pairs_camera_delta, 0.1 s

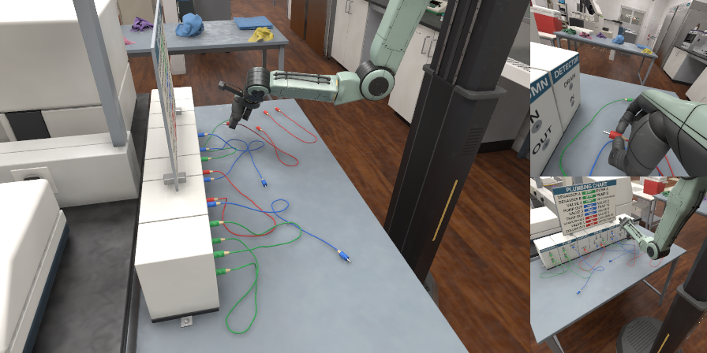R -119 -182 1287, -38 75 54, 4 -57 82, 0, tips 22 42 129, 25 67 131, 8 54 76, -13 51 67. Base. Camera 680, 0 -81 -58

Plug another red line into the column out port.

position x=-36 y=+22 z=-14 rotation rx=+0.8 ry=-7.0 rz=-5.2 thumb thumb_x=+1 thumb_y=+9 thumb_z=-4 index index_x=+1 index_y=-8 index_z=-4 middle middle_x=+0 middle_y=+0 middle_z=+0 ring ring_x=+0 ring_y=-1 ring_z=+0 | base forward=+0 left=+0 turn_left=+0.0
